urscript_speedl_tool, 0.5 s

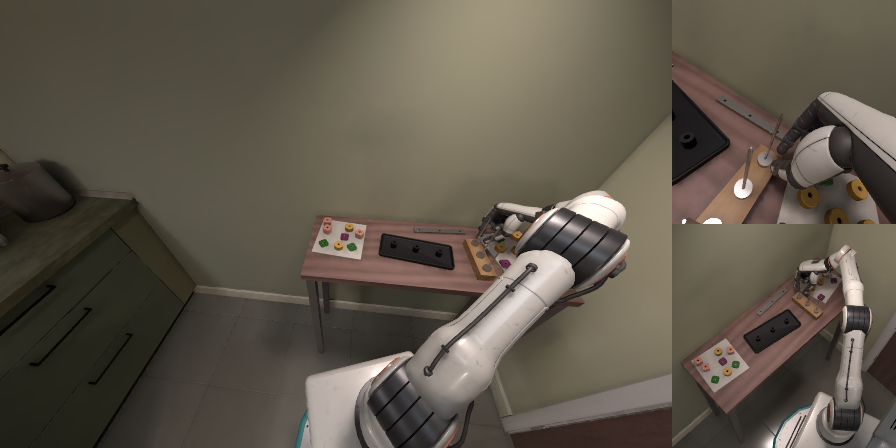R 560 612 583, -32 95 -1, -13 -4 99, 2, tips 21 49 177, 22 83 178, 9 62 106, -14 57 94, -31 56 84. Base. Camera 683, 0 69 73, 100 0 0

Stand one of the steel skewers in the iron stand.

speedl(in_tool([0.036, -0.005, 0.027, 0.00, 0.00, 0.00]), a=5)
rq_move(252)
set_thumb([0.000, 0.000, 0.000])
set_index([0.000, 0.000, 0.000])
set_middle([0.000, 0.000, 0.000])
set_ring([0.000, 0.000, 0.000])
set_little([0.000, 0.000, 0.000])
set_base([0.000, 0.000, 0.000])
